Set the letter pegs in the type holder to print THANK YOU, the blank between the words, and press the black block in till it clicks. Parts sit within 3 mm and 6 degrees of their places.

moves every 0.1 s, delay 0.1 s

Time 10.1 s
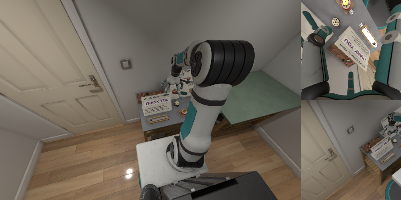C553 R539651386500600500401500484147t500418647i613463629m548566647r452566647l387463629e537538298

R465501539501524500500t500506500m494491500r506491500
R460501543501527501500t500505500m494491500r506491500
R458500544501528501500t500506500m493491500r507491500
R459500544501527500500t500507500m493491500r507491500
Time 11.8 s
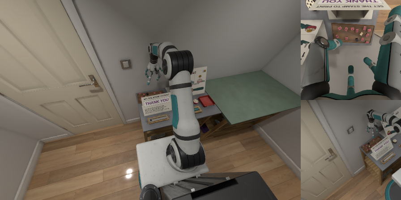C554 R503653425500600500423500564079t500452647i611465631m528539646r472538646l389465631e523559330

hold
hold
hold
R502498498
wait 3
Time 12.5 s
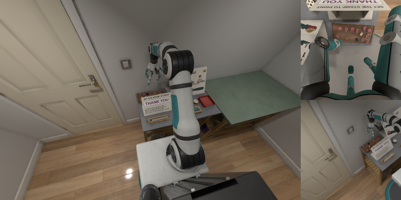C554 R503652425500600500423500564080t500452647i611464631m528539646r472539646l389464631e523559329

hold
R501504500e499506501
R501511499e499514501
R501519499e499521501
R501524499e499523501
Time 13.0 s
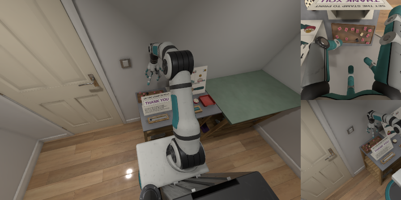C554 R503653425500600500423500564080t500452647i611464631m528539646r472539646l389464631e523558330

R501525499e499523502
R501522499e499522501
R501520499e499522501
R501519499e499522501
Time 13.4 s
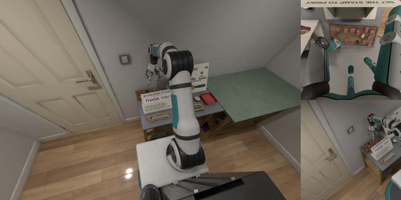C554 R503654425500600500423500564080t500452647i611464631m528539646r472539646l389464631e523559330

R501514499e500520500
R501506499e500513499
hold
hold
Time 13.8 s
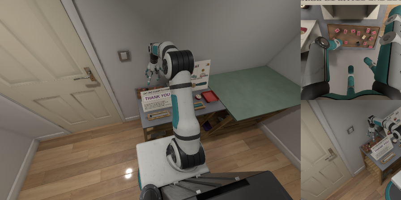C554 R503652425500600500423500564080t500452647i611464631m528539646r472539646l389464631e523559329

hold
hold
R499500498500503500500t500502499m499499500r501499500
R496500496500508500500t500506499m497496500r503496500
